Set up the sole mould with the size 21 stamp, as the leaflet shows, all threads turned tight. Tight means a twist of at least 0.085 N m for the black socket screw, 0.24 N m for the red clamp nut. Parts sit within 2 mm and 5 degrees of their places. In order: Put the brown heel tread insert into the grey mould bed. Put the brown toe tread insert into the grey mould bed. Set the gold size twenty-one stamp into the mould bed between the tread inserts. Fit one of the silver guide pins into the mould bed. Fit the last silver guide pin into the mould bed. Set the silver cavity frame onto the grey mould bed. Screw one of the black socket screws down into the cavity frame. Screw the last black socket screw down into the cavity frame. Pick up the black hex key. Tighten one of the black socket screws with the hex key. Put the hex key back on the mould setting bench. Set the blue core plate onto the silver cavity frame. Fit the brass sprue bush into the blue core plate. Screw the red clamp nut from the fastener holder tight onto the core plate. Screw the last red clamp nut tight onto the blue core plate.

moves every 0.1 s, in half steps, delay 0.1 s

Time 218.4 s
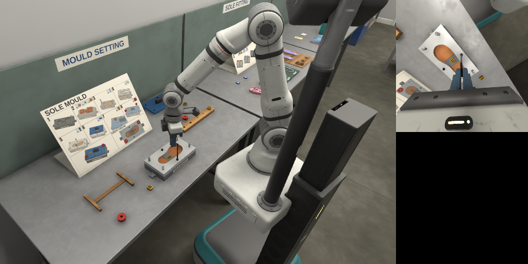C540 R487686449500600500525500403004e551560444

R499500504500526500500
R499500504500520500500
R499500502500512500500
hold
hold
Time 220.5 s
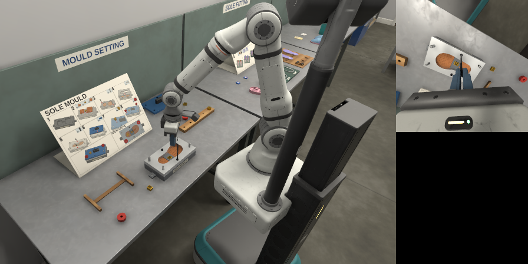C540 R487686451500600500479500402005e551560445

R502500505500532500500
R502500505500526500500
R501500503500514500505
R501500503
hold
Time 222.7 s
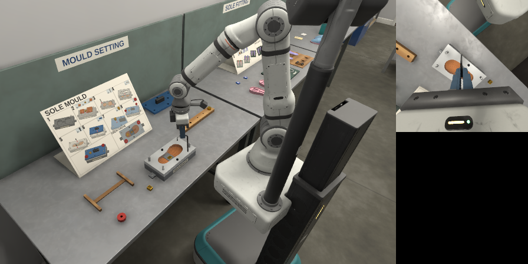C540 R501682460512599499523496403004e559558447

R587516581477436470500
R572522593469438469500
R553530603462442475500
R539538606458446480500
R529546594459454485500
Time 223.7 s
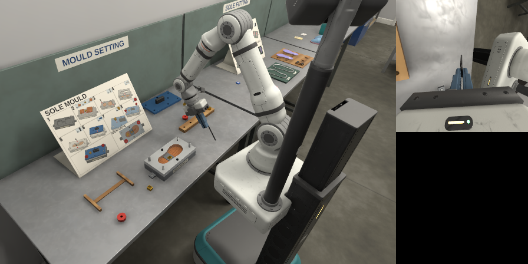C540 R523700495550582472571442459004e535575479

R495518502505500508500
R487516506510500519500
R479522511518500532500
R472534517526500546500
R470544519529500549500
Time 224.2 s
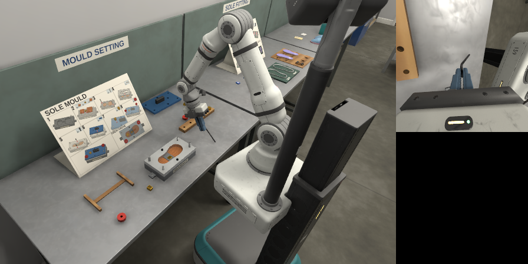C540 R519707498531593482581464454005e539572477

R473550516528500546500
R479550511520500537500
R486544508516500527500
R493534506509500516500
R497522503505500508500
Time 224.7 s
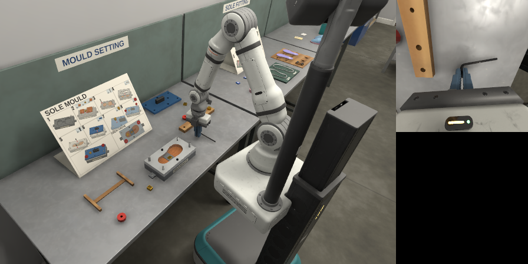C540 R514718501502600499587498451005e539573479

R499512502
hold
R500500500
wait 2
R500498500500500500511
hold
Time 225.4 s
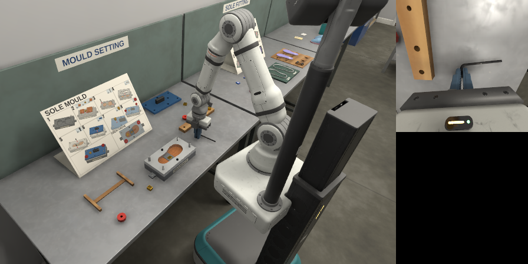C540 R514720501500600500587500451005e538574480

hold
R500500500
R500494500
R500480500
R493462508501502503500
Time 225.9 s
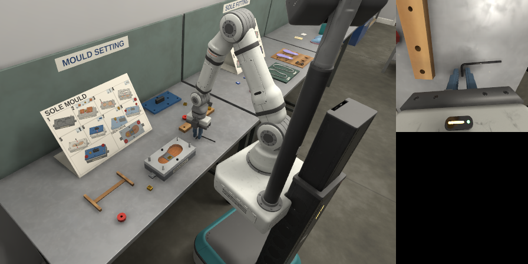C540 R514718501500600500587500451016e540573479

R483444522504502506500
R466436547510504512504
R444438575520508522500
R428446595524510528508
R423458604524510528500
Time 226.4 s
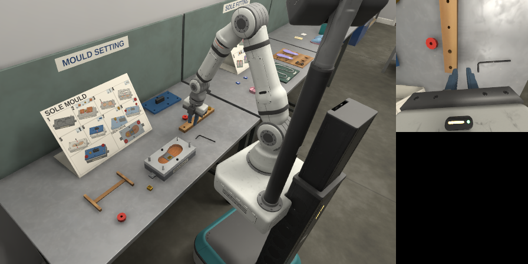C540 R503703516486598513583519447024e548567474

R422468607520510522504
R422476607512510513500
R422482606506510507503
R425488604502508505500
R426496603499508502500
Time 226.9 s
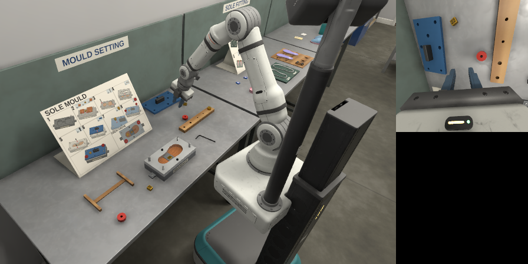C540 R482697544476594524575533443031e541574484

R427502599493508495500
R435508589487506489500
R446512576481504482500
R458518561476504478500
R465524549474504478500
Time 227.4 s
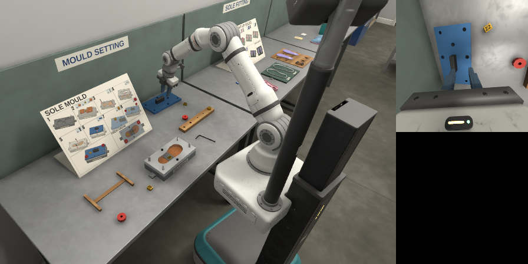C540 R466699566489599511575515435031e528596501

R474526535479502482500
R486524520488502487500
R495516509
R497508501498500499500
hold
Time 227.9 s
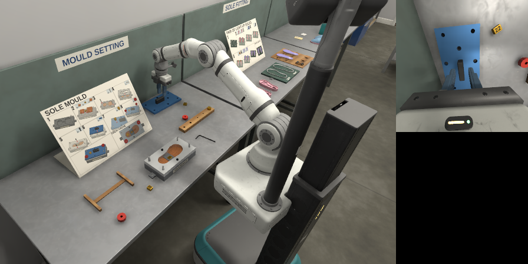C540 R463705572500600500574500433031e521612508

R500498500500500500500
hold
hold
hold
R498512499
R496524500
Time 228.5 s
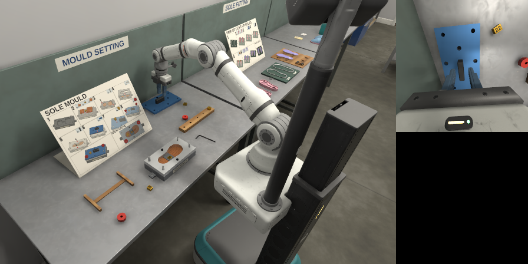C540 R462705572500600500574500433031e521613508

R496536500
R498542499
R500536500
R500524500
R500510500
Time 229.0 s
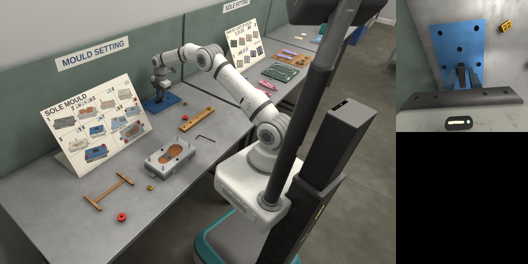C540 R462715572500600500574500433031e520618510

hold
hold
R500500500500500500469
hold
hold
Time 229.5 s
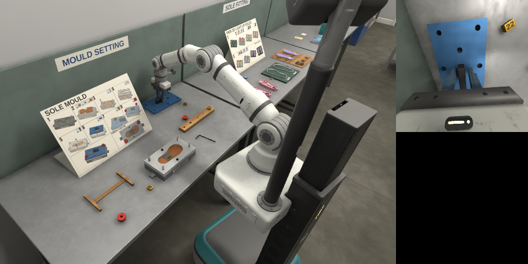C540 R462715572500600500574500433020e520618510

hold
hold
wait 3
R501486498
R501472496500502500500
R503446486500514500500
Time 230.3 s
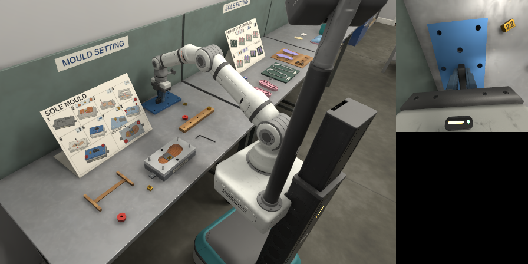C540 R462714572500600499574499433016e520617509

R507430470502528501500
R510428455502540501500
R516440444500550500500
R520452441498556499500
R522462440498556499500
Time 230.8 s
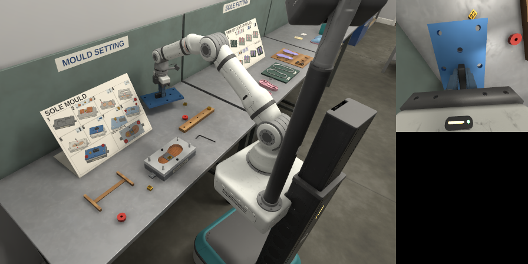C540 R465699560500600500542500409016e524599501

R522468442500556500500
R522470440500556500500
R522472440500556500500
R523476438500556500500
R520478439498556499500
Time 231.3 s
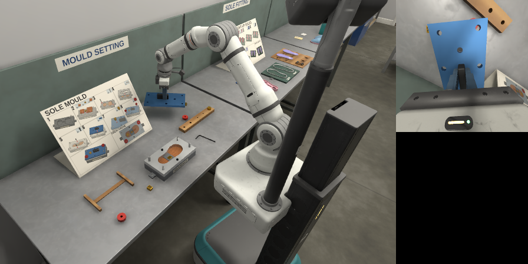C540 R471693542500600500486500401016e530586490

R520478439498556499500
R519480439500556500500
R517482436500556500500
R515484435498556499500
R514484435498556499500
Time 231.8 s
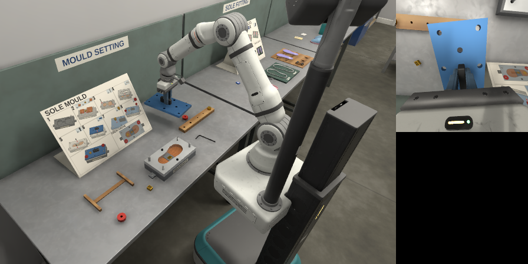C540 R476690526500600500438500422016e534576480

R512486434501556498500
R508486433500556500500
R504488431500556500500
R502488430498556499500
R499490427498556499500
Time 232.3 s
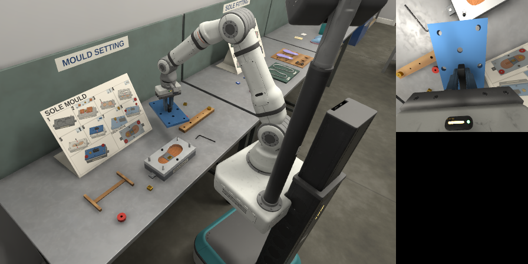C540 R477688509500600500409500459016e538570470

R497492427500556500500
R496492426500556500500
R494494425500556500500
R491496426500556500500
R494500425500556500500
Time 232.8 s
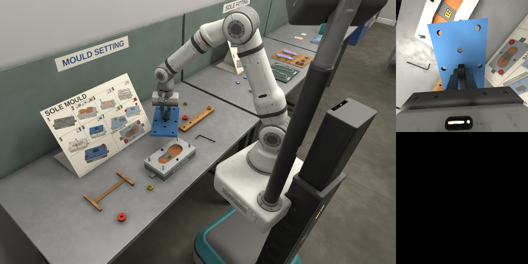C540 R475688490500600500401500510016e539567461

R494502423500556500500
R494506423500556500500
R494512430498552499500
R498520437498546499500
R501522458500532500500
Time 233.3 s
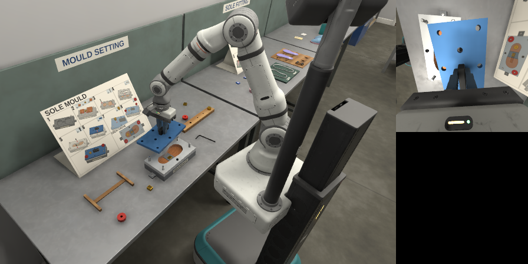C540 R474692471500600500417500556016e537567454

R504518478500516500500
R502508494
hold
R500494500
hold
hold
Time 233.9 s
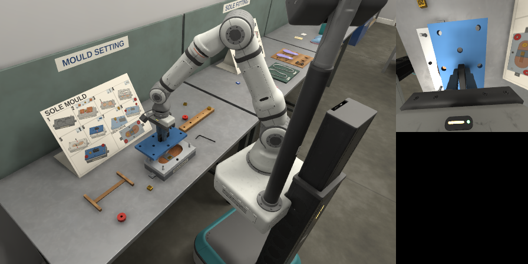C540 R474695468500600500422500562016e535568453

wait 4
R510496491
R521498482
R537500469
R546502464
R542502467
